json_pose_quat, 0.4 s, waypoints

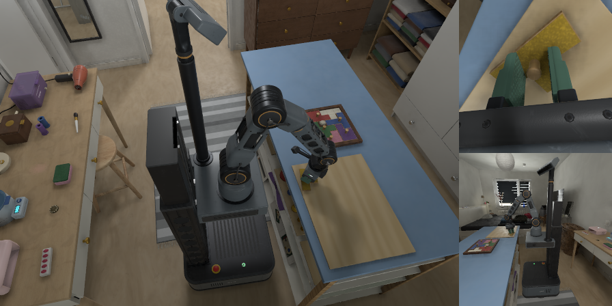R 363 -24 34, -15 11 -98, 62 78 0, 28. Base. Camera -7 -612 1070, 5 59 -81, 99 -13 -3
{"arm": {"position": [0.363, -0.024, 0.034], "rotation": [0.088, -0.328, -0.940, -0.028], "gripper": 0.028}, "base": [0.000, 0.000, 0.000]}

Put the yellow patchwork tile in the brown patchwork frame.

{"arm": {"rotation": [0.082, -0.324, -0.942, -0.028], "gripper": 0.000}, "base": [0.000, 0.000, -0.001]}
